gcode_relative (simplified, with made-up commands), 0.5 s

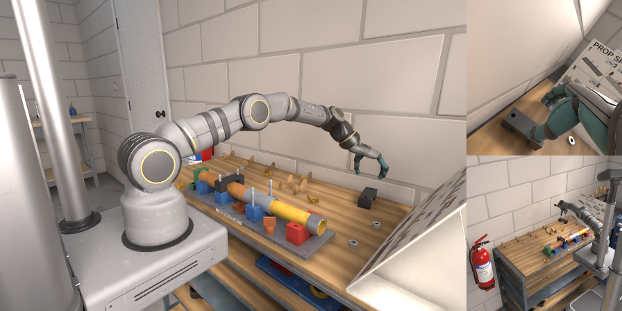R 691 -196 116, 26 -1 -97, 15 -99 5, 52, tips 13 7 105, 18 71 105, 4 71 105. Base. Camera -129 -468 411, 63 72 -28, 74 -67 -4

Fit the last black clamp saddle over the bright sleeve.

G91 G1 X1.0 Y-1.6 Z-31.5 A0.0 B0.0 C0.0 S52.3
